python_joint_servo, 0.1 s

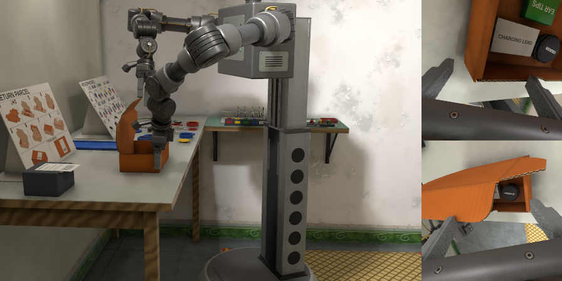R joints 98 23 -102 117 -57 -9 25, 485 -53 235, 16 39 -91, -36 -83 -42, 105. L joints 81 34 -117 101 -40 0 -49, 468 144 57, -5 -39 -92, -37 -85 38, 104. Torso joints 814. Base. Camera 816 1666 459, -32 -92 -22, -94 33 0
right.servo_j([1.702, 0.405, -1.786, 2.038, -0.987, -0.153, 0.436])
right.gripper.move(0.105)
left.servo_j([1.419, 0.586, -2.038, 1.760, -0.698, 0.006, -0.854])
left.gripper.move(0.104)
torso.move(0.814)
base.move(0.000, 0.000, 0.000)

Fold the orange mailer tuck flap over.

right.servo_j([1.661, 0.364, -1.816, 2.016, -1.003, -0.186, 0.447])
right.gripper.move(0.104)
left.servo_j([1.419, 0.573, -2.043, 1.759, -0.709, -0.007, -0.846])
torso.move(0.813)
